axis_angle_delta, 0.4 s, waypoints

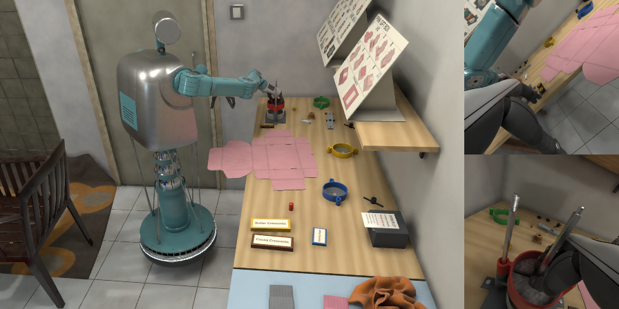R 684 -132 97, 30 15 -94, 51 -86 3, 14, tips 16 31 124, 22 59 125, 5 60 125. L 372 -30 135, 3 -2 -100, -71 71 -4, 96, tips 15 12 123, 21 -106 124, 4 -106 125. Base. Camera -703 -1571 988, 50 69 -53, 79 -61 -5

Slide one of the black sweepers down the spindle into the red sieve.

right position: 0.0 0.0 0.0; gripper: 1.7; thumb: 0.0 -0.2 0.0; index: 0.0 0.2 0.0; middle: 0.0 0.2 0.0
left position: 0.0 0.0 0.0; rotation: 0.04 0.12 0.99 0.9
base: 0.1 0.0 0.0
